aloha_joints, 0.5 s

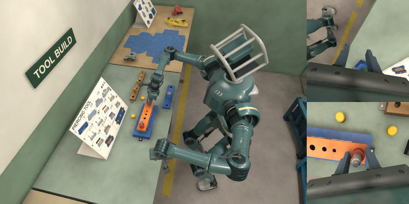R joints 88 41 -86 109 -104 87 68, 483 -148 97, 26 0 -97, 0 -100 0, 40. L joints 121 59 -123 95 -61 77 -67, 469 296 142, -2 -26 -97, 100 -8 0, 42. Torso joints 375. Base. Camera 553 790 1122, -7 -67 -74, -99 12 -2
[2.114, 1.024, -2.141, 1.651, -1.064, 1.347, -1.162, 0.38, 1.540, 0.719, -1.507, 1.900, -1.821, 1.518, 1.182, 0.36, 0.375, 0.000, 0.000, 0.000]

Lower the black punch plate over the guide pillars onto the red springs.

[2.114, 1.024, -2.141, 1.652, -1.064, 1.348, -1.161, 0.38, 1.655, 0.720, -1.423, 1.879, -1.689, 1.658, 1.205, 0.69, 0.375, 0.000, 0.000, 0.000]
